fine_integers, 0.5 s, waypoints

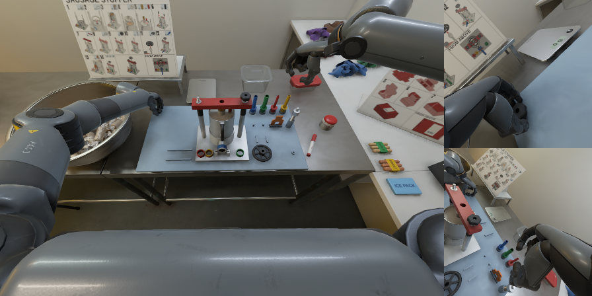R 582 -249 331, 0 0 -100, 90 43 0, 12, tips 17 26 108, 26 66 109, 6 44 75, -13 40 67. L 744 337 32, -1 0 -100, -99 14 1, 36, tips 17 -20 124, 26 -72 125, 6 -73 125, -13 -41 67. Base. Head 0 58. Camera 119 -1 655, 52 0 -85, -1 -100 0
58184,-24912,33115,-16730,-26572,-42,1206,1702,2627,10783,2571,6606,10859,560,4360,7450,-1311,4032,6665,74413,33747,3191,20561,-23626,-35,3639,1677,-1960,12363,2582,-7230,12508,560,-7267,12458,-1313,-4053,6655,0,0,0,-77,10203

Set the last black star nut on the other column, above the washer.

58142,-24917,33137,-16732,-26572,-44,1200,1698,2630,10783,2605,6609,10855,560,4385,7414,-1313,4032,6676,74400,33722,3192,20564,-23636,-29,1516,1764,-2727,12286,2534,-6334,12448,560,-6665,12382,-1333,-4055,6623,12,0,1,-83,10196
